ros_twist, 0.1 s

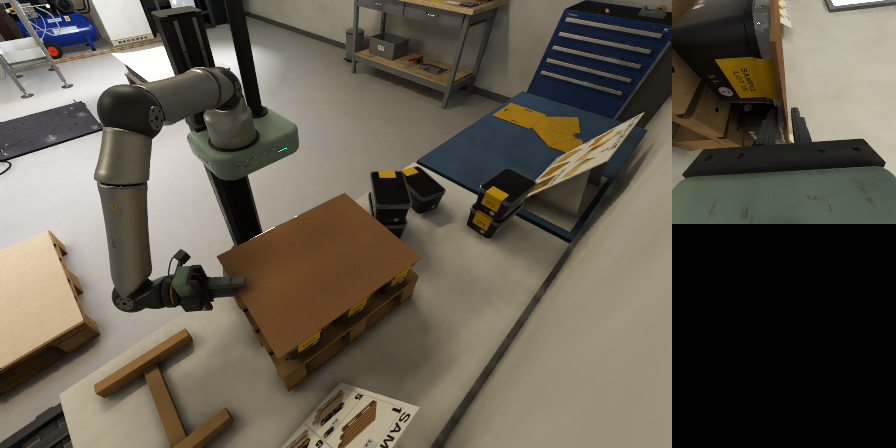R 526 -267 921, 61 79 0, 0 0 100, 20. Base. Camera 921 -353 1484, -51 47 -73, 68 74 0

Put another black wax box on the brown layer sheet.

twist: {linear: {x: -0.034, y: -0.091, z: 0.001}, angular: {x: 0.00, y: 0.00, z: 0.00}}
gripper: {position: 0.020}
cmd_vel: {linear: {x: 0.000, y: 0.000}, angular: {z: 0.00}}
